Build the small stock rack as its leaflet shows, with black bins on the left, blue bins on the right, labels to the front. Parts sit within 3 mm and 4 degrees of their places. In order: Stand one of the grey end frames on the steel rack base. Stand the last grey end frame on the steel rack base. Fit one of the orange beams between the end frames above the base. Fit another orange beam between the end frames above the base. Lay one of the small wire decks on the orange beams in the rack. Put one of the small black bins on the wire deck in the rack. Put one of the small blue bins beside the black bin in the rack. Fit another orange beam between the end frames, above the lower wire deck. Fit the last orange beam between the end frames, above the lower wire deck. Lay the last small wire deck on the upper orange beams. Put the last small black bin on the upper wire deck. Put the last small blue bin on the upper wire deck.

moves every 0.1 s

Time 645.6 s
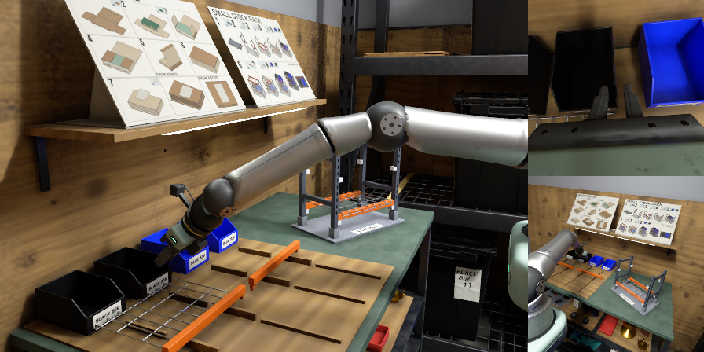C513 R441611495439572532547500588023e561534479

R496505502
hold
hold
R500499500500500500478
hold
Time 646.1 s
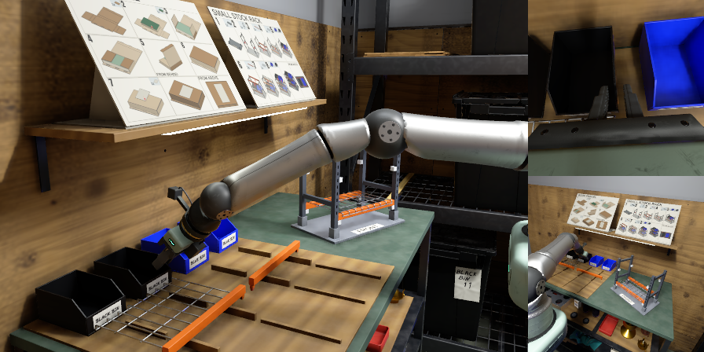C513 R440612496439572532547500588009e560536480

hold
hold
R500499500
R501492499
R502482499
R509472499
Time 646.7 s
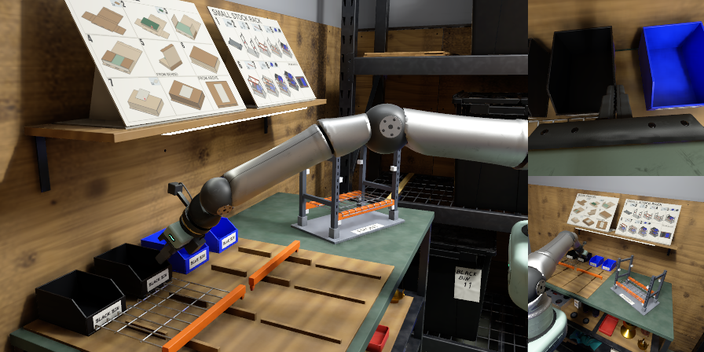C513 R441609496439572532547500589002e561533480

R516467499
R517471499
R513481498
R507492499500501500500
R502497500
